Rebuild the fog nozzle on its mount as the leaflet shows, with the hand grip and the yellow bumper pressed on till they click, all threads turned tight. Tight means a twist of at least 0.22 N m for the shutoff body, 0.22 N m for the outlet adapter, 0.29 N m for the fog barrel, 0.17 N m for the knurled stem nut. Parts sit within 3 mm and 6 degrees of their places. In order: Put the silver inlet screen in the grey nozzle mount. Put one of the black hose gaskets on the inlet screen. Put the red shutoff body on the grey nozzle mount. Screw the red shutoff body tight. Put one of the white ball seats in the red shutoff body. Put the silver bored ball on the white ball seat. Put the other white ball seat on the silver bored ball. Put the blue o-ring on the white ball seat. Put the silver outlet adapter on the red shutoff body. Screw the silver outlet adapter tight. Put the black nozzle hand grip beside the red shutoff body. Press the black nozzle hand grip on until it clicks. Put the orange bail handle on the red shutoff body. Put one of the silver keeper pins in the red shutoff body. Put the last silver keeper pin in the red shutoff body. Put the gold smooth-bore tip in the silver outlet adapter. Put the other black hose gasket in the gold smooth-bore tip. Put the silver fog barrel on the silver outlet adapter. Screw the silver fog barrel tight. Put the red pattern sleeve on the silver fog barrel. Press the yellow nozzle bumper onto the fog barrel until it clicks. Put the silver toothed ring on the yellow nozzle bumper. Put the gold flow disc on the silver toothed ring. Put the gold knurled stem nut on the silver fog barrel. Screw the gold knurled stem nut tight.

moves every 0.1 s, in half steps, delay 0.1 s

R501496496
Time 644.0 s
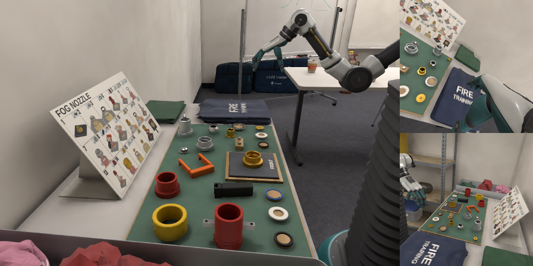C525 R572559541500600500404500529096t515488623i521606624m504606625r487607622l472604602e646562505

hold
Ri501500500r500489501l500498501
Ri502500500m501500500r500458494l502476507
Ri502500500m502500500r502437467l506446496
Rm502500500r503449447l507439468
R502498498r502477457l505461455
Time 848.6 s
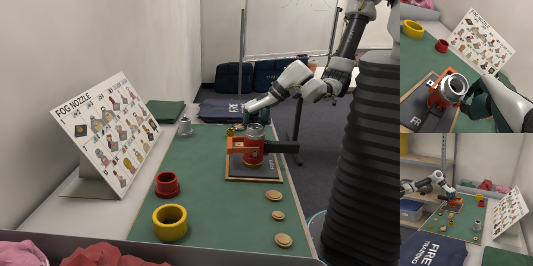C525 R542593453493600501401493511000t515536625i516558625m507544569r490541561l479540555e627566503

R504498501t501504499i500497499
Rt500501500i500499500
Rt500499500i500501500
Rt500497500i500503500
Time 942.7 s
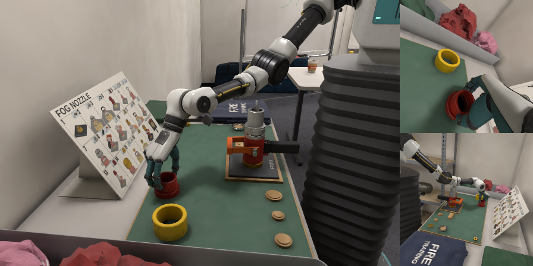C525 R474608410500600500440500420053t515512624i524580625m506580625r490540560l479540554e555543469

hold
R502492500
Rr500501498l500501498
hold
R504494501
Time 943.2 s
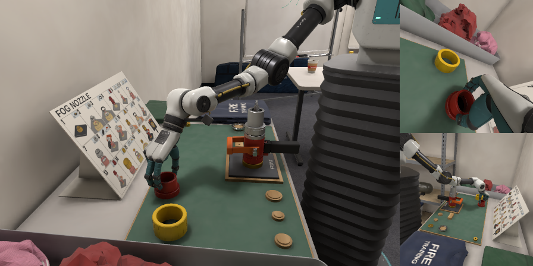C525 R473608410500600500440500420053t515512624i524580625m506580625r490541557l478542552e555543469

Rr500502499
R504484501502496500500
R502466498502492500500
R504442501500484500500
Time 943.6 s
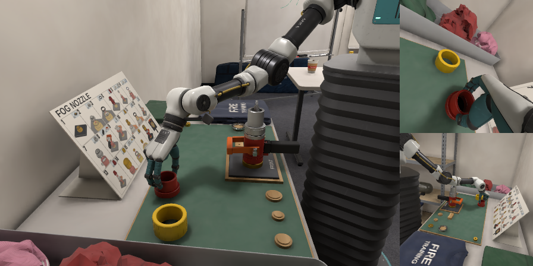C525 R473605410500600501442501419053t515512624i524580625m506580625r490543556l478542551e555542469

R515422505498472500500
R528412512500464500500
R541408519500462500500
R552406523500460500500
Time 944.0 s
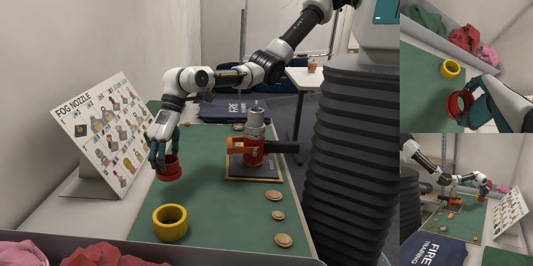C525 R478589412499600500461500408053t515512624i524580625m506580625r490543556l478542551e553545477

R562408527500460498500
R569412529500460498500
R575416532500460498500
R580422536500460498500
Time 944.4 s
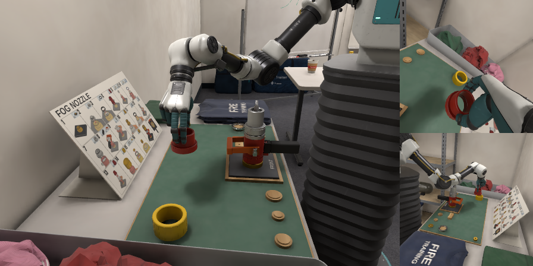C525 R491572418499600500489500401053t515512624i524580625m506580625r490543556l478542551e552546489

R584424536500460498500
R588428539500460498500
R588434539500460498500
R590438540500460498500
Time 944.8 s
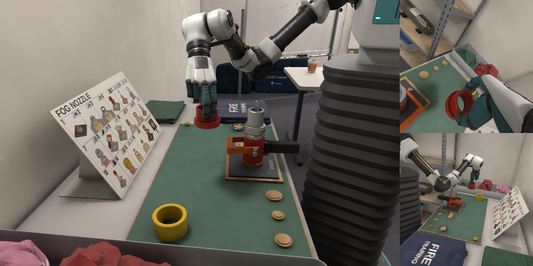C525 R507558426499600500516501401053t515512624i524580625m506580625r490543556l478542551e549544502

R590444538500460498500
R588450537501460496500
R583458534501460496500
R575464532500460498500
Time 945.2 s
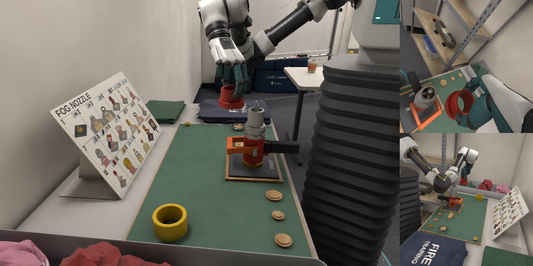C525 R525548434499600500544501410053t515512624i524580625m506580625r490543556l478542551e545537515

R569474529500462498500
R560482525500462498500
R551490519500462498500
R540500515500460498500
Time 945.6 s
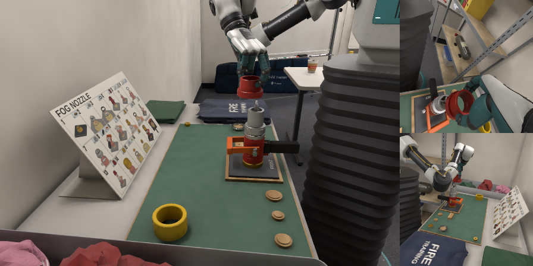C525 R537545439499600500566501425053t515512624i524580625m506580625r490543556l478542551e543532521

R527510508500460498500
R516512503500468498500
hold
R502498500500496500500
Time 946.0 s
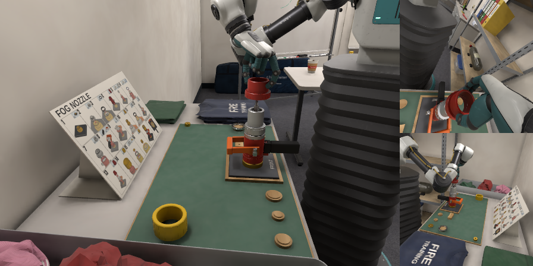C525 R540547441499600500581501441053t515512624i524580625m506580625r490543556l478542551e545536517

Rt502523497
hold
R502506498
R500522498
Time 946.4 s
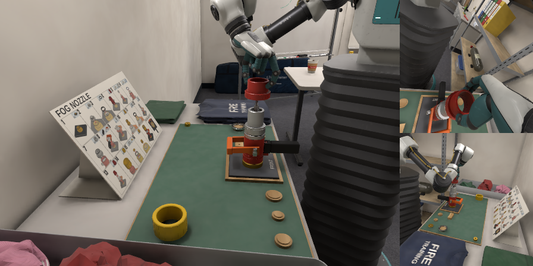C525 R540548441499600500581500441053t515512624i524580625m506580625r490543556l478542551e545536517

R500534498
R502534498498500500500
R502522498
R502508500500500500500
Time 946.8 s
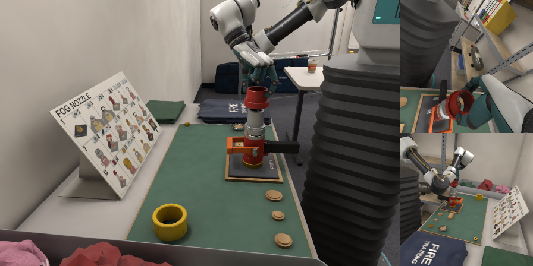C525 R540555441500600499581500441053t515512624i524580625m506580625r490543556l478542551e548539518

hold
hold
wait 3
R503498497
hold
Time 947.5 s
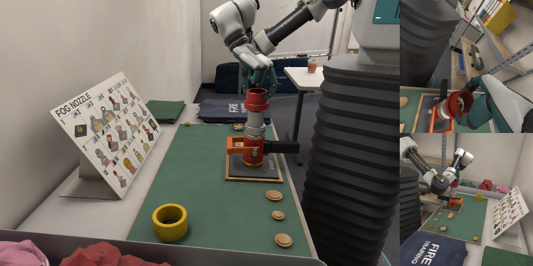C525 R540555441500600500581500441053t515512624i524580625m506580625r490543556l478542551e548540518

hold
hold
R502498500
hold
R502498500
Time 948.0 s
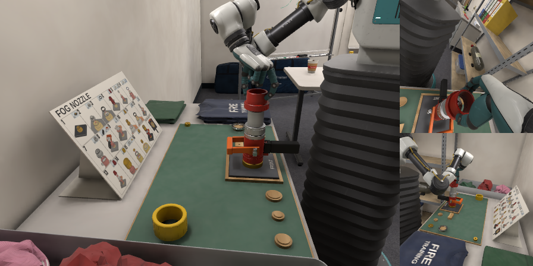C525 R540556441500600499581500441053t515512624i524580625m506580625r490543556l478542551e548540518

hold
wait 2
R504494499
hold
hold
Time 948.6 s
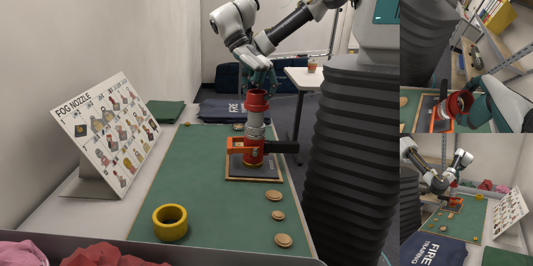C525 R540556441500600500581500441053t515512624i524580625m506580625r490543556l478542551e548540518

hold
R502512498
R502530498
R502542498
R502542500
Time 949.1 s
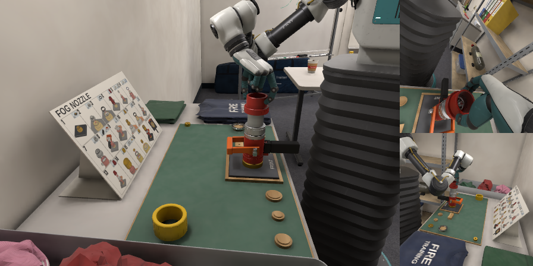C525 R540561441500600500581500441053t515512624i524580625m506580625r490543556l478542551e551543518

R502540500
R502536498
R502522498
hold
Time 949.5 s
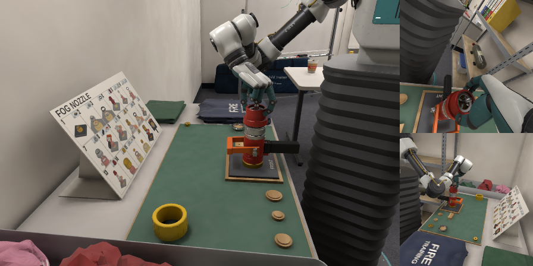C525 R540569441500600500581500441053t515512624i524580625m506580625r490543556l478542551e555547517

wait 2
R502498498t501512499i499494500m500494499
Rt500501500i500500501m500499500
Rt500498500i500502500m500502500
Rt500496500i500504500m500504500
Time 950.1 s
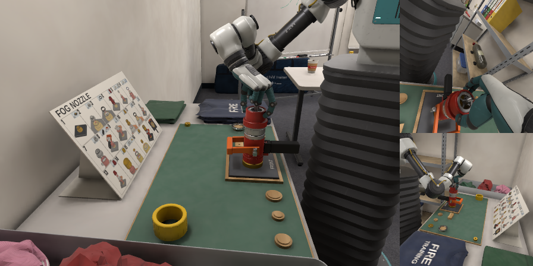C525 R540569441500600499581500441056t515510625i524581626m506581626r490543556l478542551e555547517

Rt500492500i500509500m500510500r500499502l500499501
Ri500508500r500496504l501497503
Rt500496500i500504500m500505500r500499505l500499504
Rr500499503l500499503
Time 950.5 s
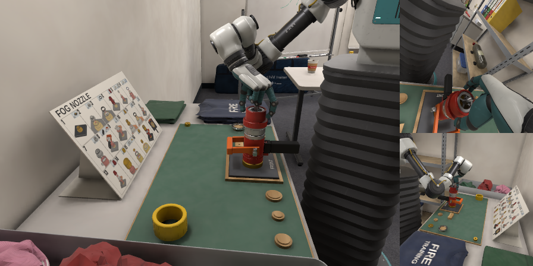C525 R540569441500600500581500441072t515503625i524590626m506590626r490541559l478540553e555547517

R502486498r499501505l500499505
R502466498
R495456487500508500500t500488500i500513500m500513500l501500504
R478464467500520500500t500486499i500514499m500514500r500500502l501500502
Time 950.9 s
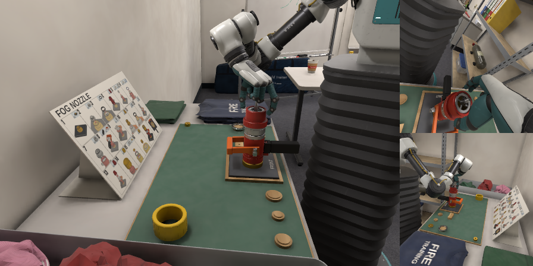C525 R540564440500600499580500440078t515501625i524593626m506593626r490541564l478539559e553545517

R466484448500528498500
R462506439500528500500
R467522444500524500500r500499501
R477532462500520502500
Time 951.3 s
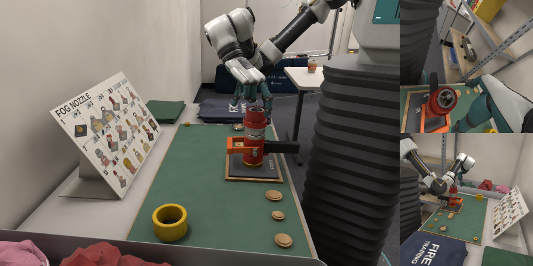C525 R532564429501600499567499426096t515489624i524599626m506604626r490541565l479539560e555550503

R490528481500514502500
R499514496
hold
hold
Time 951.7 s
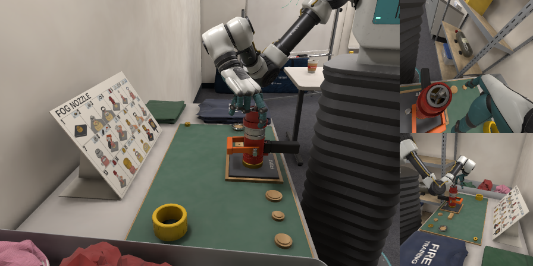C525 R531568427500600499562499422096t515489624i524599626m506604626r490540566l479539560e557552501

hold
B502502498
B509507492
B519514483
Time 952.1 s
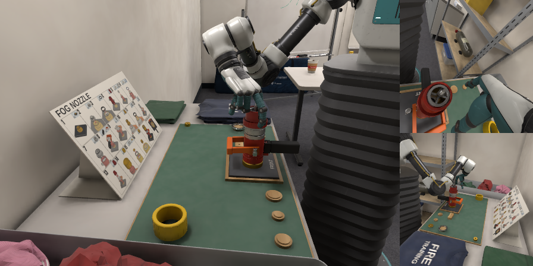C525 R530568427500600499562499421096t515489624i524599626m506604626r490540566l479539560e558552500

B529522474
B538528466
B544533461
B547534459
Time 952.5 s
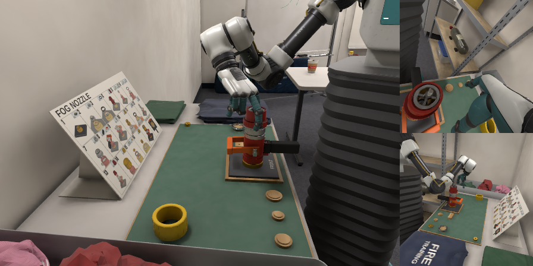C525 R527568419500600499555499416096t515489624i524599626m506604626r490540566l479539560e560552489

B548535458
B545532459
B540529463
B534525469
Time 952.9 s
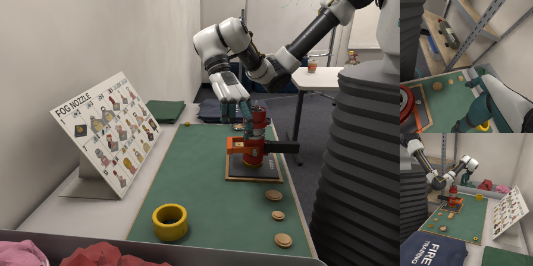C525 R519569410500600499545499410096t515489624i524599626m506604626r490540566l479539560e561552478

B525519478
B515511487
hold
hold
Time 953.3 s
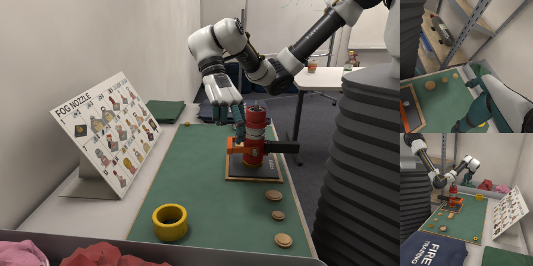C525 R516568406500600500541500409096t515489624i524599626m506604626r490540566l479539560e561551474

hold
hold
hold
hold
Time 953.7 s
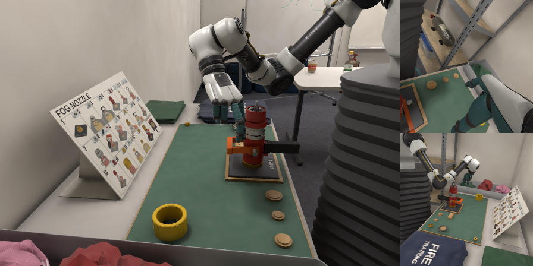C525 R517568408500600499541499409096t515489624i524599626m506604626r490540566l479539560e561552473

hold
hold
hold
hold
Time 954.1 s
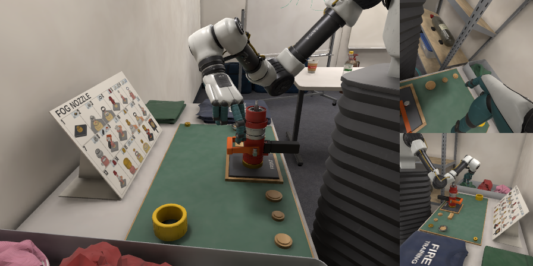C525 R517568407500600499541499409096t515489624i524599626m506604626r490540566l479539560e561552472

R478500489500512500500
R447506479500524500500
R421516475500530500500
R407526478502532500500
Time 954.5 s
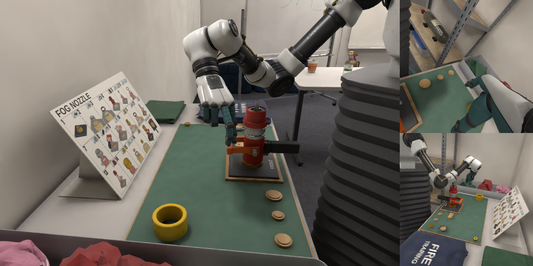C525 R507570404500600499528499404096t515489624i524599626m506604626r490540566l479539560e559551466

R401536475502534502500
R405542467500534502500
R417550456500534502500
R431554442502536502500
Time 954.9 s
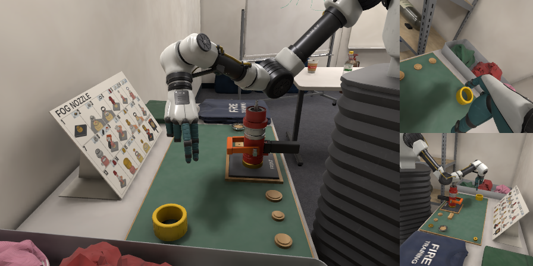C525 R488579398501600499505499400096t515489624i524599626m506604626r490540566l479539560e554548452

R448560430502536502500
R464562421502536502500
R482564421502536502500
R495558427499534504500
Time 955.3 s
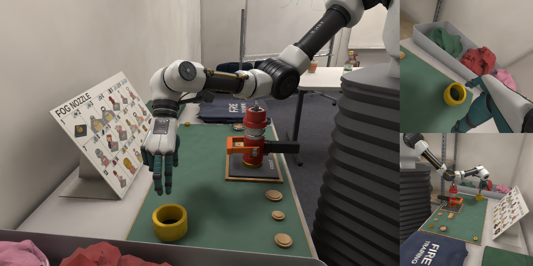C525 R479593383501600501480501402096t515489624i524599626m506604626r490540566l479539560e554544436

R503552447499530504500
R507542467500526502500
R505526485500516502500
hold
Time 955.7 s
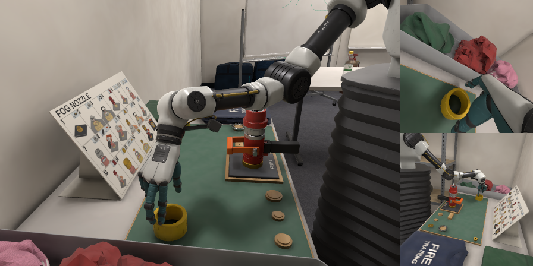C525 R479602375501600500463500407096t515489624i524599626m506604626r490540566l479539560e558545430

R502498498500502502500
hold
hold
R506512499
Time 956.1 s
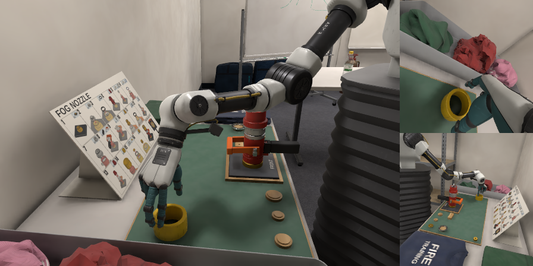C525 R479602375500600500462500407096t515489624i524599626m506604626r490540566l479539560e559546430

R507528497
R507534497
R504524499
R504514499
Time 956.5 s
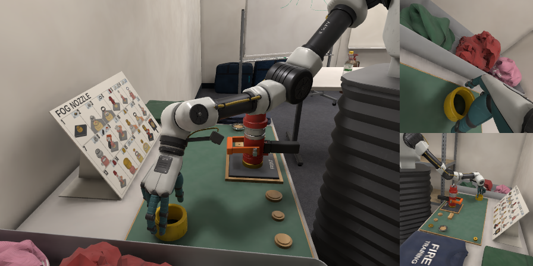C525 R480608374500600500462500407096t515489624i524599626m506604626r490540566l479539560e558545429

hold
Ri500505498
Rt500507501i500500499m500496500
Ri500500499
Rt500506501m500496500
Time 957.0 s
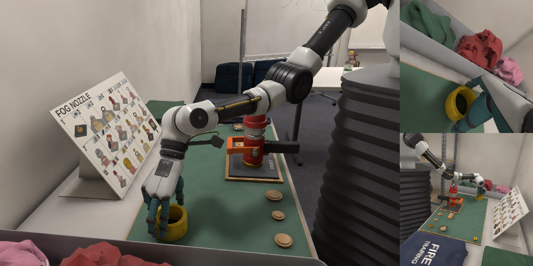C525 R480609374500600500462500407089t515495625i524597627m506601626r490540566l479539560e558545429

Rt500504500i500507498m500496500
Rt500504500m500496500
Rm500496500
Rt500503500m500496500
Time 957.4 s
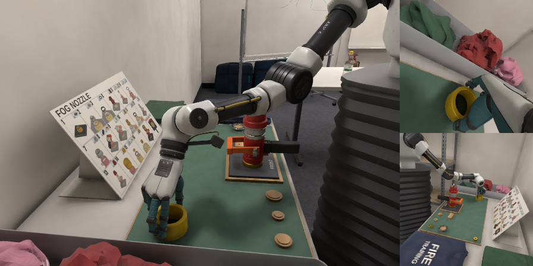C525 R480609374500600500462500407085t515500625i523602625m506597626r490540566l479539560e558545429

Rt500504500m500496500
Rm500496500
Rt500498500m500496500
Rt500508501i500497501m500496500
Rt501532497i499485503m500486498r500500498l500501498
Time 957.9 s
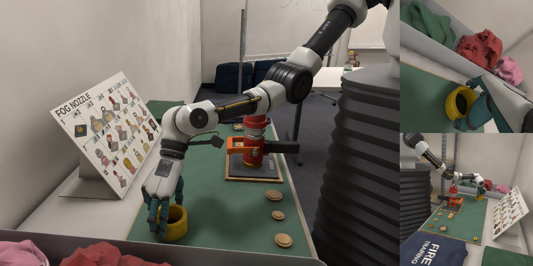C525 R480609374500600500462500407082t515501625i523603625m506592626r490540566l479539560e558545429

Rt503552489i499474504m500476496r500500497l501500497
Rt504555484i499473502m499469493l501500497
Rt504554483m499465492r500500497l501500497
Ri498475501r500500497
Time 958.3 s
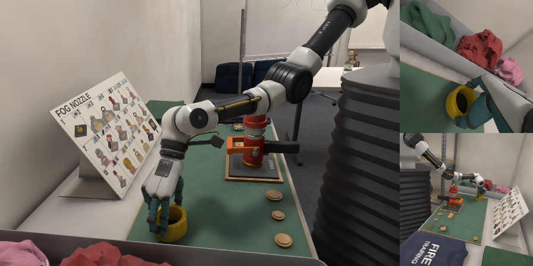C525 R480609374500600500462500407072t516507625i524595627m506594625r490540563l479539557e558545429

Rl500500498
Rt503555483r500500497l500500498
hold
R502492500r500501497l500501498
R504478501
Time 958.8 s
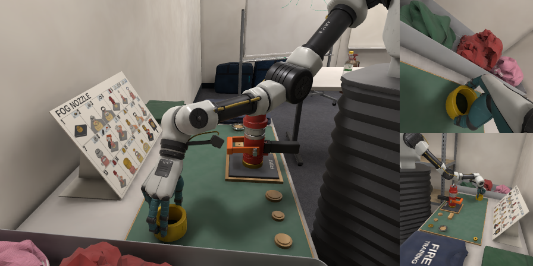C525 R480609374500600500462500407071t516507625i523593628m505593625r490540559l479539553e558545429

R504460501
R505436503t502555483i499478501r500501498l500501499
R505418505
R507402506
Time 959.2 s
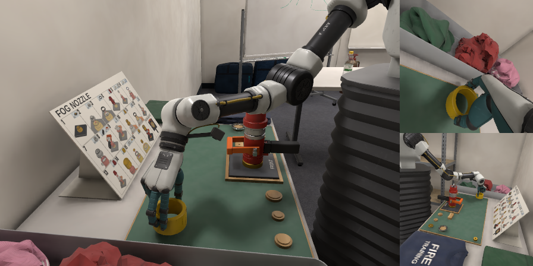C525 R480600375500600500462500407071t516507625i523593628m505593625r490541557l478541552e560547431

R509396506r500502499l500501499
R509392508
R507390508
R507390508
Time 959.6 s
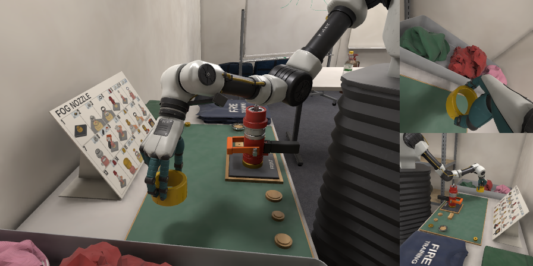C525 R481580376500600500462500407071t515507625i523593628m505593625r490543556l478542551e559547432

R509394508
R509398508
R510408508
R510428510
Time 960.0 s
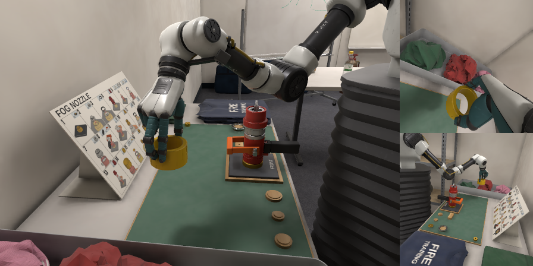C525 R483559378500600500462500407071t515507625i523593628m505593625r490543556l478542551e555543431

R508446510
R507470506
hold
hold
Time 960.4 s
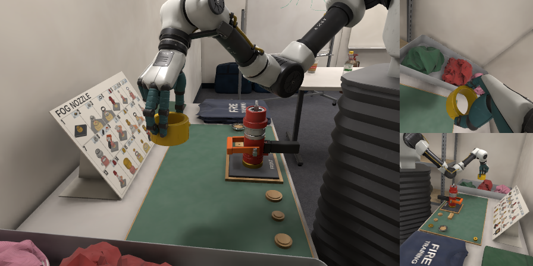C525 R484551380500600500462500407071t515507625i523593628m505593625r490543556l478542551e553541432

hold
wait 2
B496499502
B490496505
B482492508
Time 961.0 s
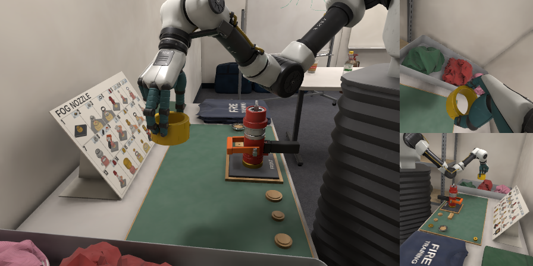C525 R484551379500600500462500407071t515507625i523593628m505593625r490543556l478542551e554541433

B475489511
B468486514
Rt502555483i498478501m501466493 B462483517
B457480520
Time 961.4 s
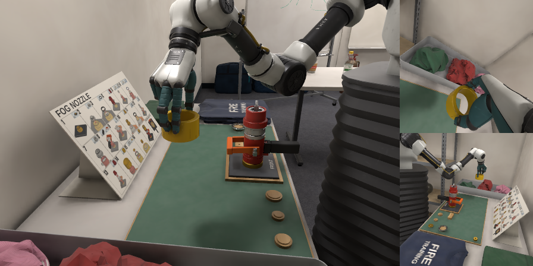C525 R491551385500600500466500406071t515507625i523593628m505593625r490543556l478542551e560542442

B453478522
B449477524
B447476524
B444475526
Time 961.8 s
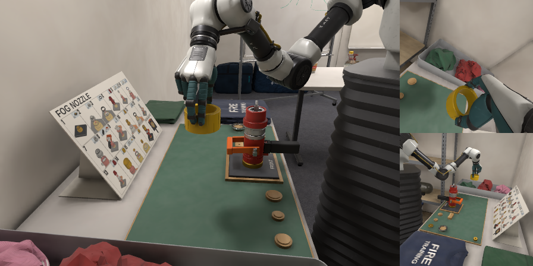C525 R504551395500600500472500404071t513507625i524593628m507593625r490543556l478542551e569541456

B444474526
B444474526
B447475524
B449477523
